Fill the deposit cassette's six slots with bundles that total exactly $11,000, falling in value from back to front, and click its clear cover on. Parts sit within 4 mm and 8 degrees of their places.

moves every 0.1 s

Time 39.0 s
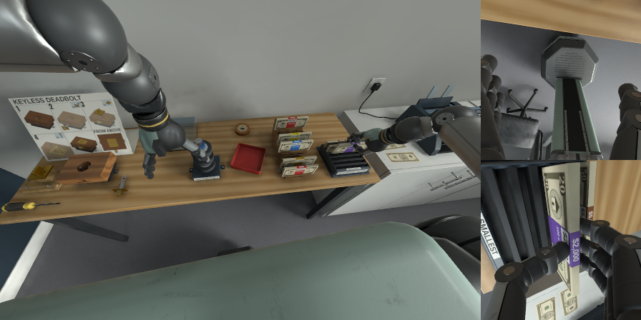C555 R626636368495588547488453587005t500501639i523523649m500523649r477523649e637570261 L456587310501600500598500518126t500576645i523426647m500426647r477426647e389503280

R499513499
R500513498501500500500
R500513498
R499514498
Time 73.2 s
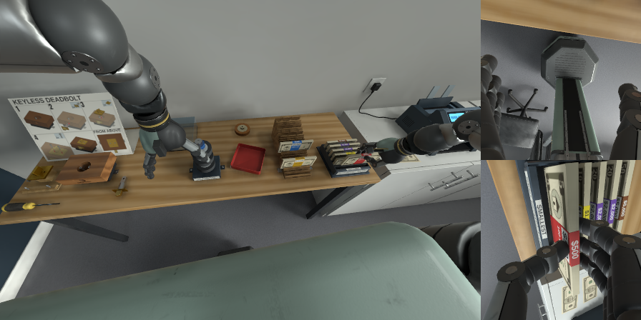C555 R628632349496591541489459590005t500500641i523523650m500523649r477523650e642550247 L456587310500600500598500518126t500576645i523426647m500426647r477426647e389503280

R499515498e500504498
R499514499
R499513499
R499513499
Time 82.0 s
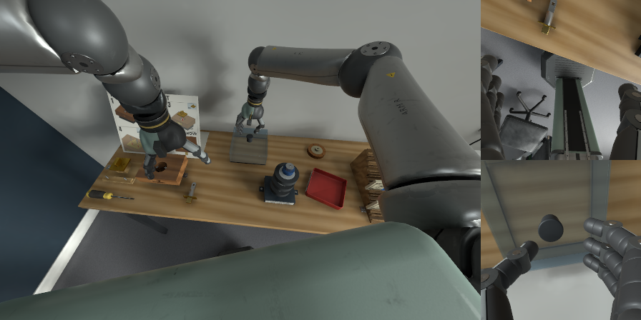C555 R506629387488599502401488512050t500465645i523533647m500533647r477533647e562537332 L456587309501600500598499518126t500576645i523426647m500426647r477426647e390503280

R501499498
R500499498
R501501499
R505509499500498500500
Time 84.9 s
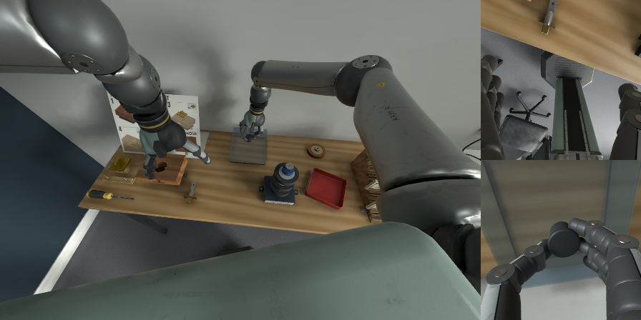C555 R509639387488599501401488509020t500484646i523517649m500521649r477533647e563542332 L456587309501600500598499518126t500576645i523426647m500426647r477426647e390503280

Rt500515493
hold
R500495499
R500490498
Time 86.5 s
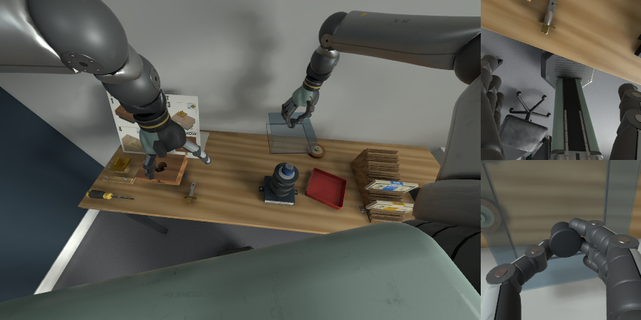C555 R555607379488599500401488499019t500486645i523518649m500522649r477533647e599522317 L456587309501600500598499518126t500576645i523426647m500426647r477426647e389503280

R548477490500497500500
R548477490499497499500e518491483
R547477490499497499500e513485483
R544477491500497500500e511486484
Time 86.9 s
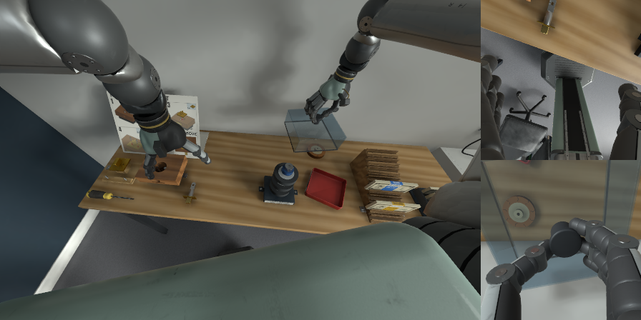C555 R576598376487599499401487495019t500486645i523518649m500522649r477533647e609518308 L456587309500600500598500518126t500576645i523426647m500426647r477426647e389503280

R537480491500498500500e509491487
R529485493
R516491496
hold
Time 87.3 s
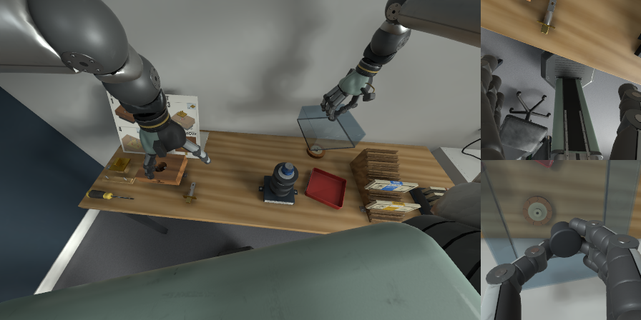C555 R586593374487599499401487494019t500486645i523518649m500522649r477533647e613515303 L456587310500600500598500518126t500576645i523426647m500426647r477426647e389503280

hold
hold
hold
hold
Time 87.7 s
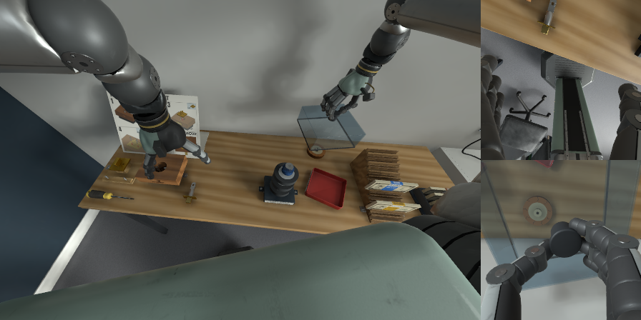C555 R586593374488599499401487494019t500486645i523518649m500522649r477533647e613515303 L456587309500600500598500519126t500576645i523426647m500426647r477426647e389503280

R499498497
R498498497
R498497498500499500500
hold
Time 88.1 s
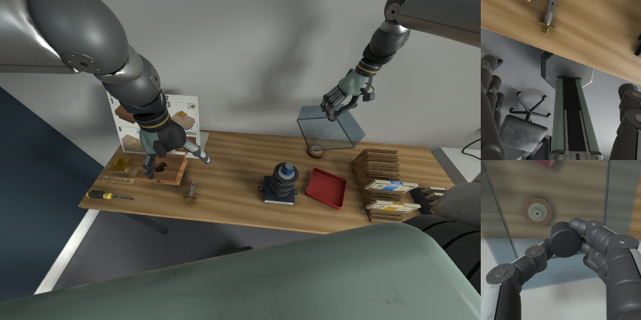C555 R586593374487599499401487493019t500486645i523518649m500522649r477533647e613515303 L456587309500600500598500518126t500576645i523426647m500426647r477426647e389503280

hold
hold
B498497497
B493488488
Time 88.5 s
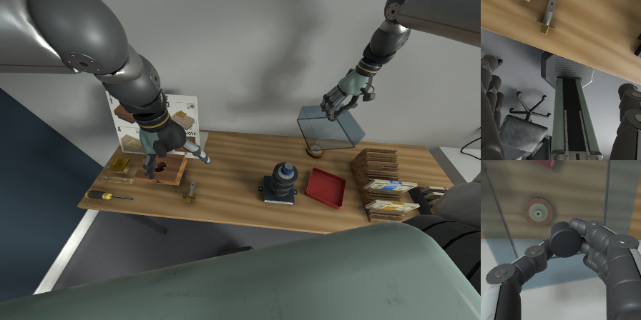C555 R586593374488599499401488493019t500486645i523518649m500522649r477533647e613515303 L457588309501600500598499519126t500576645i523426647m500426647r477426647e389503279

B486475475
B478462463
B473454454
B470451451
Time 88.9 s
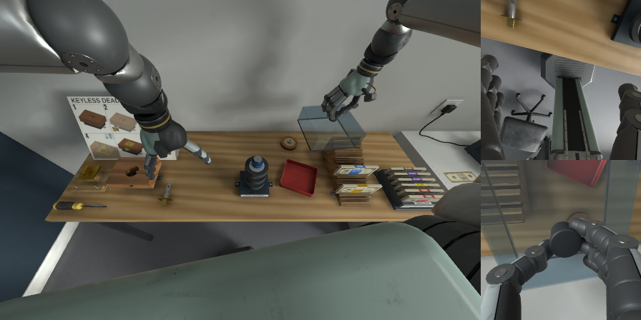C555 R587593373488599499401487493019t500486645i523518649m500522649r477533647e609515305 L457587309501600500598500518126t500576645i523426647m500426647r477426647e386503278

B471451451
B473456456
B478464463
B485476475
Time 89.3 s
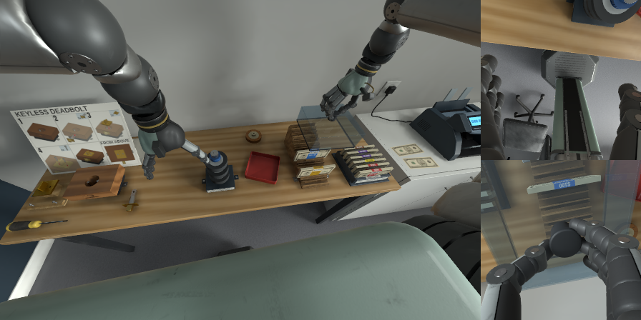C555 R585593374487599499401487493019t500486645i523518649m500522649r477533647e608515305 L455587309500600500598500518126t500576645i523426647m500426647r477426647e384503279

B494489487
hold
hold
hold
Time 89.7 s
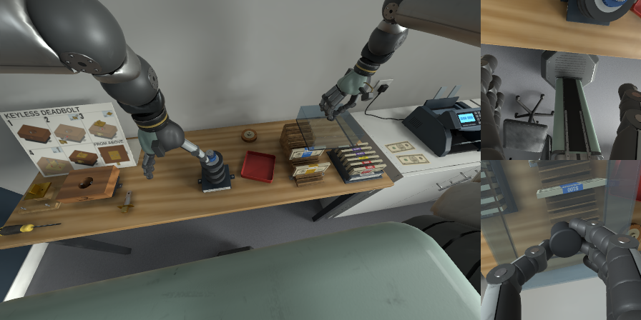C555 R585593374488599499401488493019t500486645i523518649m500522649r477533647e613515303 L456588310501600500598499519126t500576645i523426647m500426647r477426647e389503279

hold
hold
hold
hold
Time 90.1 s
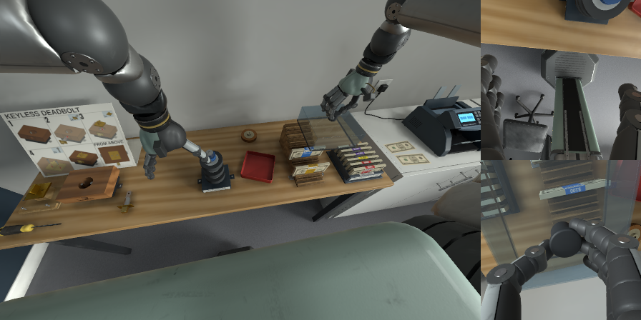C555 R586593374487599499401487493019t500486645i523518649m500522649r477533647e612515303 L456587309500600500598500518126t500576645i523426647m500426647r477426647e388503280

hold
hold
R510500496
R524504493
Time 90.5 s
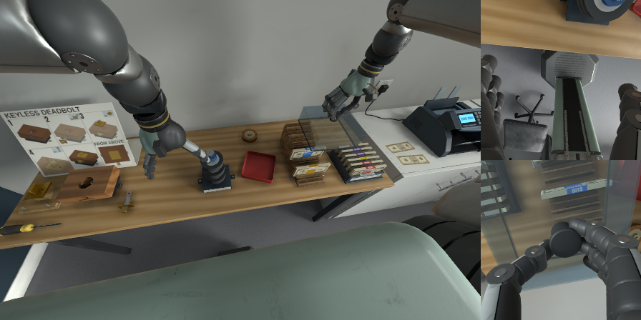C555 R589594373488599499401488493019t500486645i523518649m500522649r477533647e614515302 L456587309501600500598499519126t500576645i523426647m500426647r477426647e390503280

R536507491500499500500
R542508490500498500500
R545508490500497500500
R545509490500497499500
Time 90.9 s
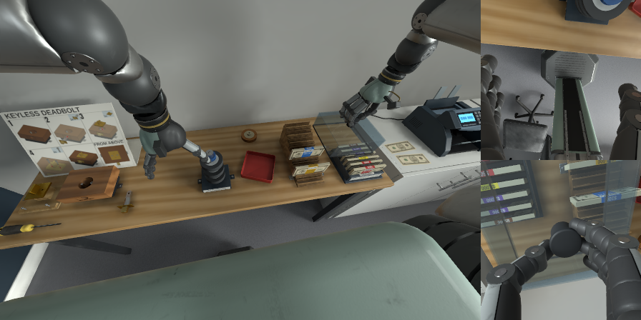C555 R607598370487599499401487490019t500486645i523518649m500522649r477533647e619519298 L456587309500600500598500518126t500576645i523426647m500426647r477426647e389503280

R544508490500497499500e505504496
R545509490500497499500e503504498
R545510490500497500500e501506501
R542514490500497500500e500508504
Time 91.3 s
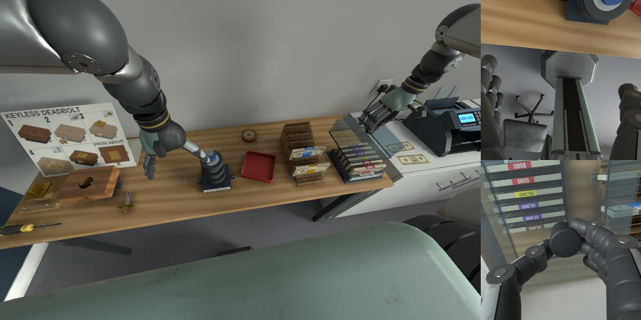C555 R628604367487599498402487485019t500486645i523518649m500522649r477533647e622522296 L456587309500600500598500518126t500576645i523426647m500426647r477426647e389503280

R535520492500497499500
R525526494
R514526495
R505519497
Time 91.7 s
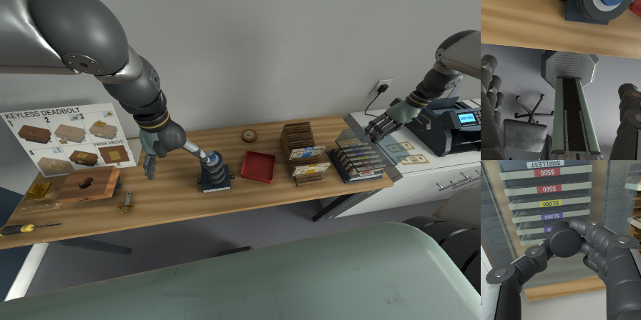C555 R637615365488599498402488483019t500486645i523518649m500522649r477533647e622527298 L456588309500600500598500518126t500576645i523426647m500426647r477426647e388503280

R500510498e500510503
R499504497e500510503
R499500498e499504502
hold
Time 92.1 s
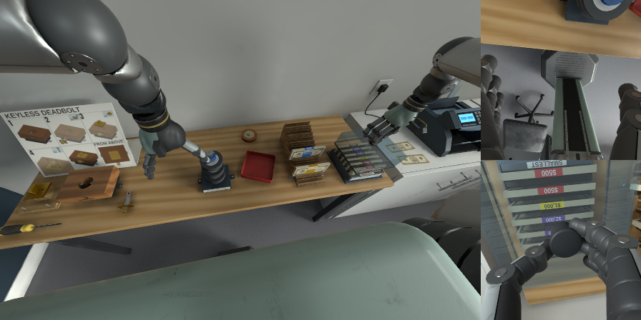C555 R637618365488599498402488483019t500486645i523518649m500522649r477533647e623531297 L456587309500600500598500518126t500576645i523426647m500426647r477426647e389503280

R498498499
hold
R499498498
R501501499500501501500
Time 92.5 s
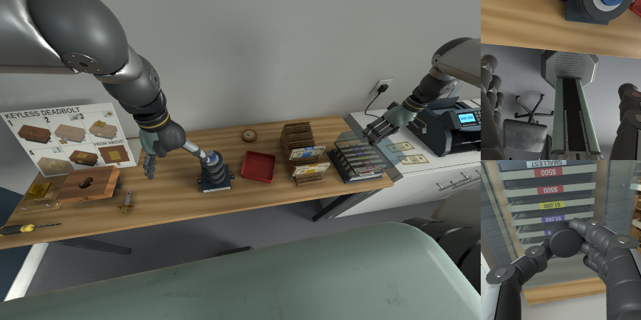C555 R637618365488599498402488483019t500486645i523518649m500522649r477533647e623530298 L456587309500600500598500518126t500576645i523426647m500426647r477426647e389503280

R502505499499502501500
R501510499
R500513499500501500500
R499514498
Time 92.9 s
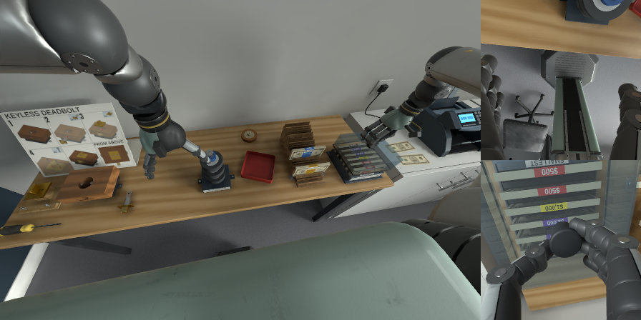C555 R638624366487599497402487485019t500486645i523518649m500522649r477533647e622533300 L456587309500600500598500518126t500576645i523426647m500426647r477426647e389503280

R499514497e499513504
R500511498
R499508498
R499506499
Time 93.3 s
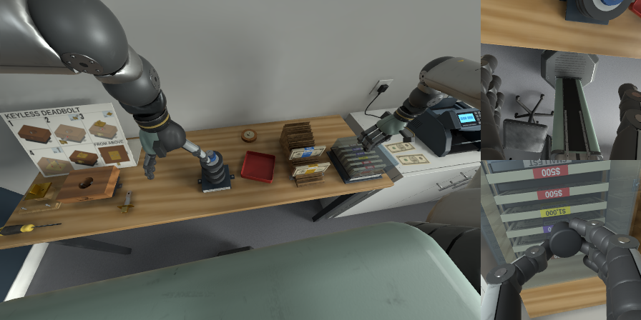C555 R638629366487599497402487485019t500486645i523518649m500522649r477533647e622537300 L456587309500600500598500518126t500576645i523426647m500426647r477426647e389503280

R499507498
R499509498
R499510498
R499510498
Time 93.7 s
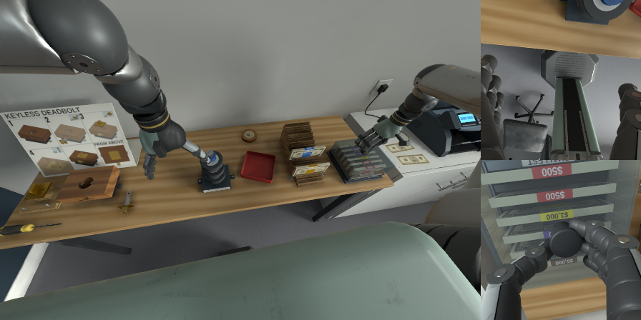C555 R638634366487599497402487485019t500486645i523518649m500522650r477533647e622539300 L456588309500600500598500518126t500576645i523426647m500426647r477426647e389503280

R499509498
hold
R498499498
Rt500499500
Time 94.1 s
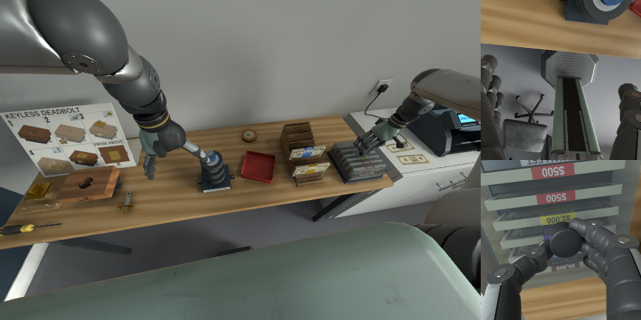C555 R638637366487599497402487485019t500486645i523518649m500522650r477533647e622540301 L456588309500600500598500518126t500576645i523426647m500426647r477426647e389503280

Rt500498500
hold
R499500499t500504499i499493498m501492498
R500504498t500508498i499495498m501494498
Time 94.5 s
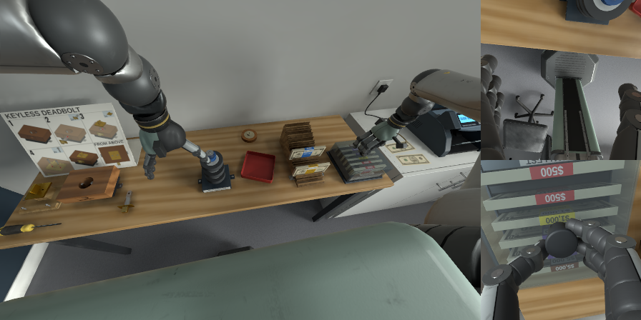C555 R638637366487599497402487485020t500481646i523514649m500519649r477533647e622541301 L456588310501600500598500518126t500576645i523426647m500426647r477426647e389503280

R500506498t500512497i498496499m501494498
R500507499
R500510499t500504499
R499511499t500505499
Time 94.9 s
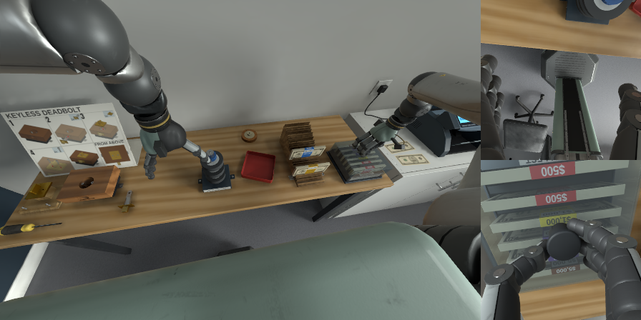C555 R639639367487599498402487485018t500484645i523516649m500519649r477533647e622542302 L456588310501600500598499518126t500576645i523426647m500426647r477426647e389503281

R499510498t500507498
R499512498t500508498
R499513498t500509498
R500513497t500510498
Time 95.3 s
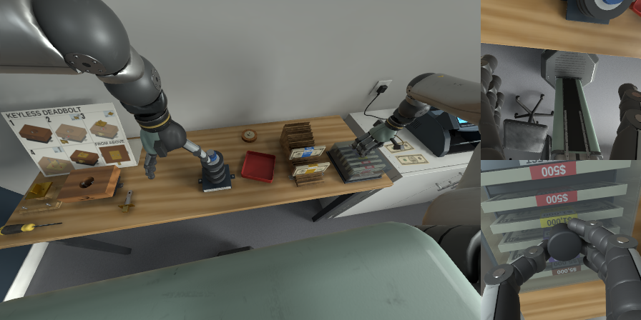C555 R639639367488599498402488486018t500485645i523517649m500520649r477533647e622542303 L456588310501600500598499518126t500576645i523426647m500426647r477426647e390503282

R499513498
hold
hold
R499497499t500504499i500496499m500496499
R498494498t500499500i500499500m500499500
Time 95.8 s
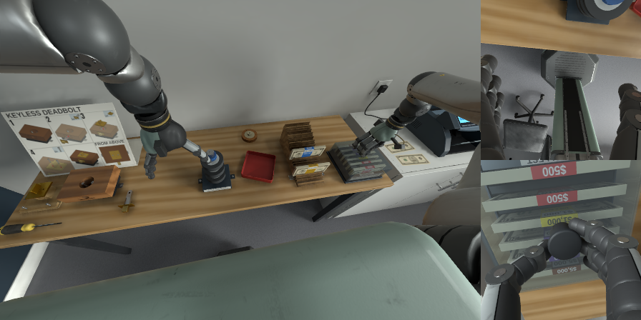C555 R639638366488599497402487485019t500485645i523518650m500521649r477533647e621542303 L456588310500600500598500518126t500576645i523426647m500426647r477426647e389503281

R498495498i500501500m500501500r500501500e502502499
hold
R498494497t500500499i500501499m500501499r500502500
Rt500499499m500502499r500502500
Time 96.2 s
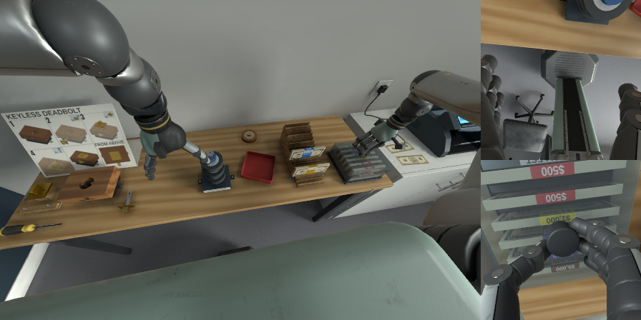C555 R638638366487599498402487485022t500482645i523520650m500522649r477534647e622543301 L456588309500600500598500518126t500576645i523426647m500426647r477426647e389504280

R499496498t500496499i500504499m500505499r500506500
R499495498t500489499i500508498m500507499r500508500
R499488498t500484499i500512498m500508499r500511500
R499479498t500483500i500512498m500508499r500511500
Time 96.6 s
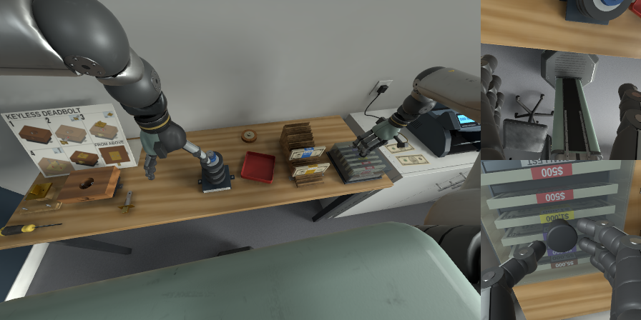C555 R638635366487599497402487485040t500471644i523528648m500529647r477543647e622542300 L456588309500600500598500518126t500576645i523426647m500426647r477426647e389504280

R497467497t500490500i500508499r500507500
R494459495t500496501r500503500
R491457491i500501500r500499500
R488460488r500498500
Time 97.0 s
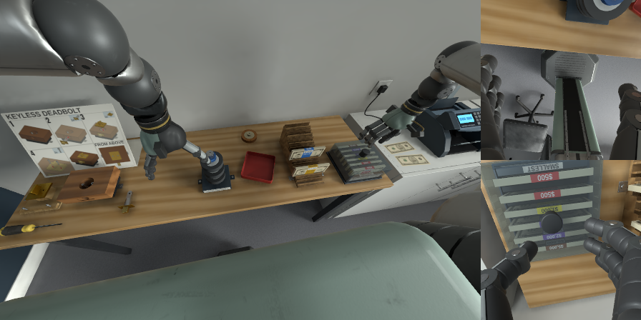C555 R636618363487599498402487485051t500465645i523534647m500533647r477547647e625536296 L456588309500600500598500518126t500576645i523426647m500426647r477426647e389504280

R488469488r500497500
R491479490r500497500
R495490494r500497500
R498496497r500497500
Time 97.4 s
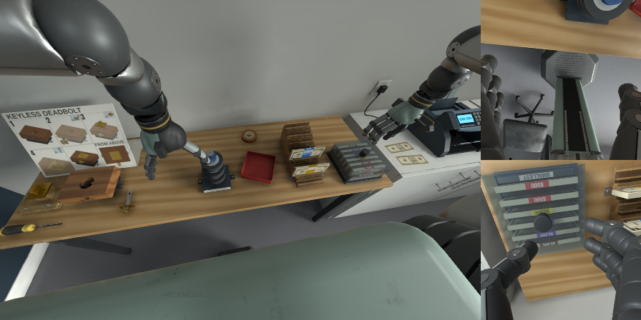C555 R633611360487599498402487486051t500465645i523534647m500533647r477544647e627529291 L456588310501600500598500518126t500576645i523426647m500426647r477426647e389504281

Rr500497500
Rr500497500
Rr500497500
Rr500496500
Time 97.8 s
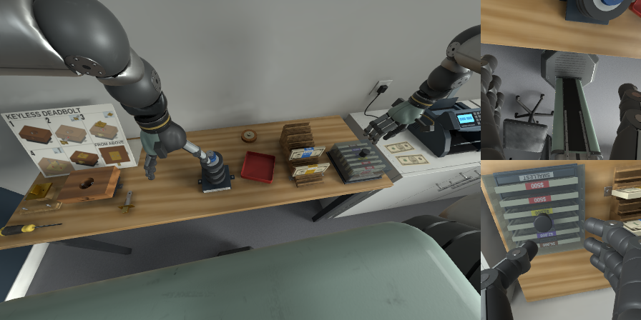C555 R633611360487599497402487485051t500465645i523534647m500533647r477541647e627529291 L456588310500600500598500518126t500576645i523426647m500426647r477426647e389504281

hold
Rr500496500
hold
Rr500497500
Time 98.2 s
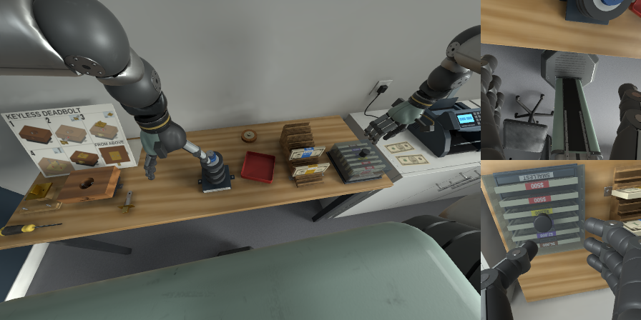C555 R633611360487599497402487485051t500465645i523534647m500533647r477537647e627529291 L456588310500600500598500518126t500576645i523426647m500426647r477426647e389504280

Rr500497500
Rr500497500
Rr500497500
done
